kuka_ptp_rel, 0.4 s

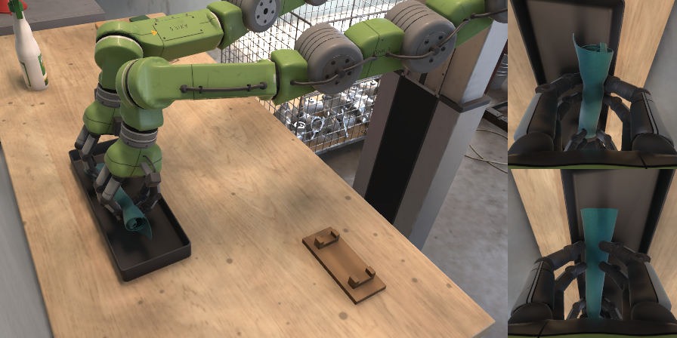R joints -12 59 10 24 149 94 -17, 759 -66 62, 26 1 -97, -97 -2 -26, 17, tips 18 -16 147, 18 17 146, -18 17 147, -18 -17 146. L joints -12 58 11 25 148 95 -15, 756 68 61, 26 0 -97, 97 1 26, 11, tips 18 14 145, 18 -14 145, -18 -21 147, -18 20 147. Torso joints 751. Base. Camera 874 681 661, -41 -65 -64, -87 50 6

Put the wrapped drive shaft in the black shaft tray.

R: PTP_REL {A1 -0.07, A2 0.75, A3 -3.00, A4 -0.45, A5 1.38, A6 -3.46, A7 1.62}
R: GRIP(18.0)
L: PTP_REL {A1 -0.07, A2 -0.24, A3 -1.97, A4 0.10, A5 1.09, A6 -2.73, A7 1.33}
L: GRIP(0.5)
L: SET_thumb({thumb_x 0.0, thumb_y 3.3, thumb_z 1.6})
L: SET_index({index_x 0.0, index_y -4.4, index_z 2.5})
L: SET_middle({middle_x 0.0, middle_y -4.2, middle_z 3.2})
L: SET_ring({ring_x 0.0, ring_y 4.1, ring_z 2.5})
